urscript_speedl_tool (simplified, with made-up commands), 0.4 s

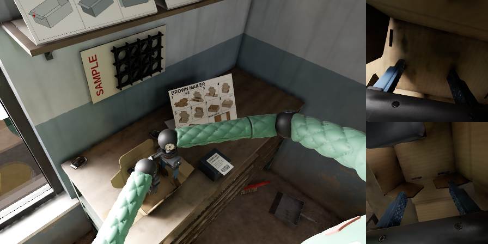R 3 948 648, 5 100 -4, -71 6 70, 73. L -90 1011 549, 0 100 0, 70 0 71, 75. Base. Camera 1026, 5 69 72, 100 -7 0

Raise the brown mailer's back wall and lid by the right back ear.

right: speedl(in_tool([0.002, 0.016, 0.010, -0.22, -0.01, 0.01]), a=5)
right: rq_move(152)
left: speedl(in_tool([0.000, 0.000, 0.000, 0.00, 0.00, 0.00]), a=5)
left: rq_move(79)
set_base([0.000, 0.000, 0.000])
